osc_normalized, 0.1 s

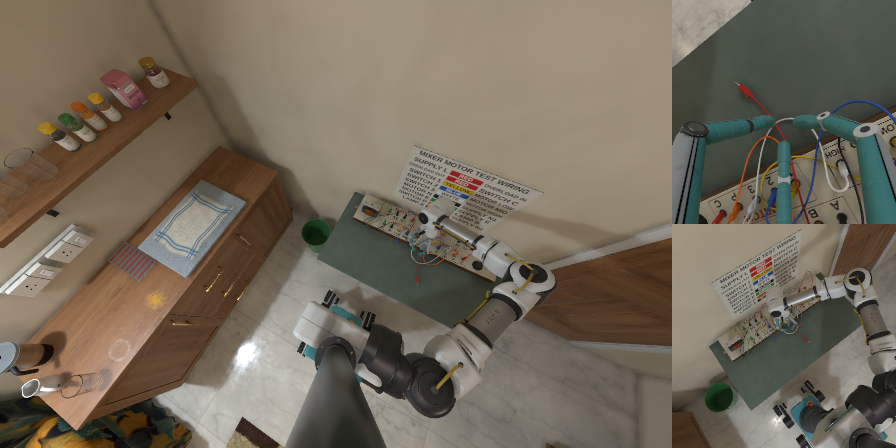R 528 -176 900, -25 -10 -96, 84 47 -27, 26, tips 0 -19 199, 16 9 199, -17 10 199. Base. Camera 33 20 1960, 37 20 -91, 46 -89 0

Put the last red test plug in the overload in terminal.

[-0.136, -0.050, -0.026, -0.066, 0.147, -0.062, 0.71, 0.000, 0.000, 0.000, 0.000, 0.000, 0.000, 0.000, 0.000, 0.000, 0.000, 0.000, 0.000]
